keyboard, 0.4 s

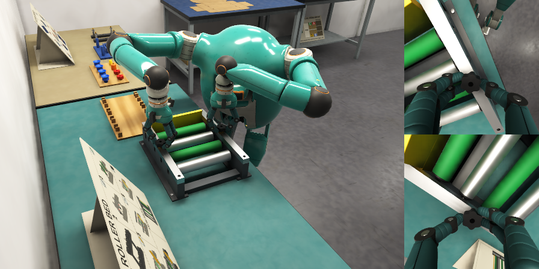R -126 659 920, 0 100 0, 91 0 -42, 24, tips 0 -22 144, 12 18 145, -12 21 146. L 85 660 1015, -1 100 0, 100 0 -6, 24, tips 0 21 145, 12 -22 146, -12 -18 146. Base. Camera 765, 1 56 83, 100 -2 0

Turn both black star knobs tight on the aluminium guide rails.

R> a1 f1 x3 thumb 0 -29 13 index 0 20 9 middle 0 24 10 L> x4 thumb 0 30 15 index 0 -24 10 middle 0 -20 9
